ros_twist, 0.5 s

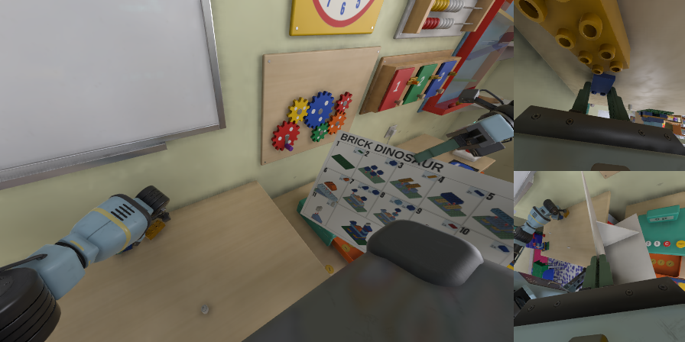R 288 -553 320, 43 59 -68, 32 -81 -49, 3. L 624 226 22, 4 71 -70, -100 7 1, 30. Base. Camera 178 -40 565, 67 -36 -65, -47 -88 0

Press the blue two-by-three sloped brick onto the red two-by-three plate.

right_twist: {linear: {x: 0.000, y: 0.000, z: 0.000}, angular: {x: 0.00, y: 0.00, z: 0.00}}
right_gripper: {position: 0.000}
left_twist: {linear: {x: -0.069, y: -0.023, z: 0.114}, angular: {x: 0.00, y: 0.00, z: 0.00}}
left_gripper: {position: 0.000}
cmd_vel: {linear: {x: 0.000, y: 0.000}, angular: {z: 0.000}}
